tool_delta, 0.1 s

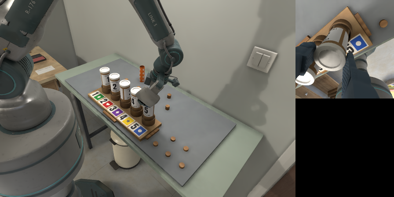R 16 503 581, -27 96 6, -17 2 -99, 50. Base. Camera 667, 2 63 77, 100 -3 0

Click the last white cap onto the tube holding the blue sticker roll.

R498500495500500501490 B500500500
